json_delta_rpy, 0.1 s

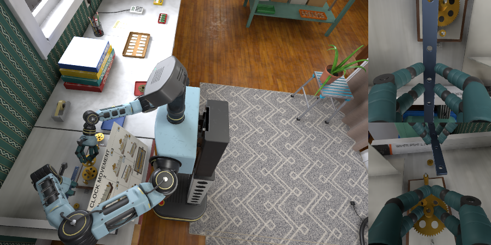R 524 75 133, 6 77 -64, 100 -8 0, 0, tips 18 -4 131, 19 9 130, -19 13 131, -19 -15 131. L 547 234 146, 0 -1 -100, -100 -2 0, 12, tips 18 14 131, 19 -14 130, -19 -14 131, -19 14 130. Base. Camera 59 430 1166, -1 -53 -85, -99 -9 7

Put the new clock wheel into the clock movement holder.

{"right": {"position": {"x": 0.3, "y": -0.2, "z": -4.9}}, "left": {"grip": 0.00}}
